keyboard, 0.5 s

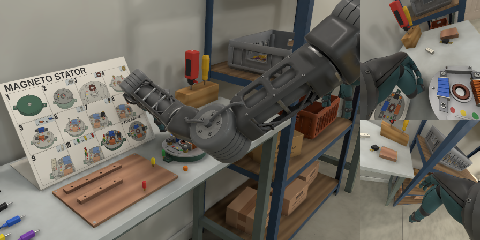R 505 421 1030, 0 100 0, -27 0 96, 86, tips 15 -4 125, 24 97 125, 6 98 125, -10 40 66. L -39 494 1017, 22 97 -1, -21 3 -98, 0, tips 17 -36 106, 19 -53 107, 7 -44 71, -10 -41 62. Base. Camera 529, 0 41 91, 100 -1 0

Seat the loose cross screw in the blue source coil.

R> x1 L> d8 f7 w34 q20 j1
